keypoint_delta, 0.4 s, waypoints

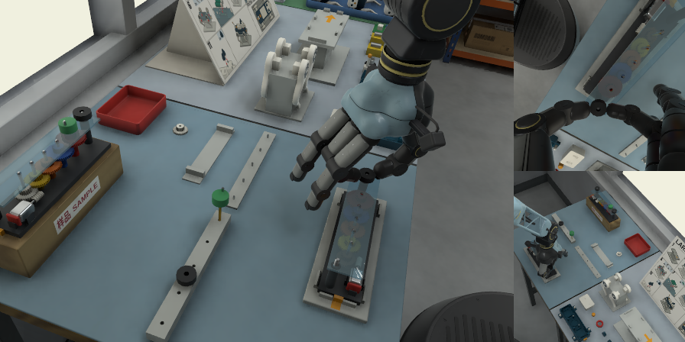R 200 435 496, -1 100 1, -96 -1 -28, 23, tips 0 -25 157, 30 95 176, 0 21 160, -30 96 176. Camera 502, 5 66 75, 100 -8 0

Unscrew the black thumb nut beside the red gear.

R500500501507501461492500539t500494501i500518490m500507500r500521486
